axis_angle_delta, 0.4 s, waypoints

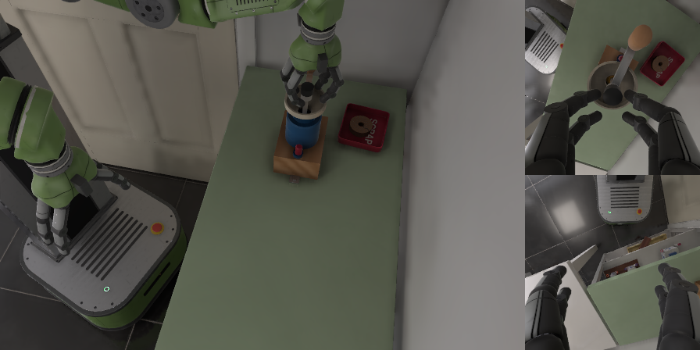R 374 -108 236, 0 0 -100, 0 100 0, 126, tips 18 -74 147, 18 74 147, -18 74 147, -18 -74 147. L 564 332 234, 0 0 -100, 70 71 0, 32, tips 19 24 147, 18 -24 146, -18 -23 146, -18 23 146. Base. Camera 824 -256 918, -29 45 -84, 85 53 0

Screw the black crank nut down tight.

left position: 0.4 1.6 0.0; rotation: 0.00 0.00 1.00 55.6; gripper: 3.2; index: 0.0 -0.1 0.0; middle: 0.0 0.0 0.0; ring: 0.0 0.0 0.0
